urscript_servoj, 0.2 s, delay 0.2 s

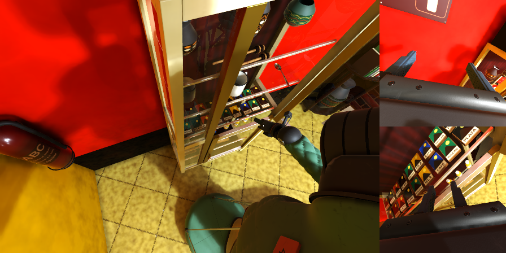R joints -56 -12 40 133 14 -38 -131, 126 -575 920, 47 -53 -70, -88 -30 -36, 34. L joints 60 42 -36 111 -90 42 -7, 807 95 1588, 45 -89 -7, -89 -46 5, 110. Torso joints 944. Camera 313 -54 1743, 15 -38 -91, -91 -41 2
servoj([-0.9741, -0.2025, 0.6965, 2.3221, 0.2361, -0.6600, -2.2805]) # right
rq_move(176) # right
servoj([1.0393, 0.7251, -0.6215, 1.9434, -1.5667, 0.7354, -0.1232]) # left
rq_move(0) # left
set_torso([0.944])

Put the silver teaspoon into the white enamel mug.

servoj([-1.0472, -0.2236, 0.7864, 2.3900, -0.0271, -0.5395, -2.2313]) # right
servoj([1.0412, 0.7241, -0.6222, 1.9430, -1.5679, 0.7362, -0.1211]) # left
set_torso([0.943])
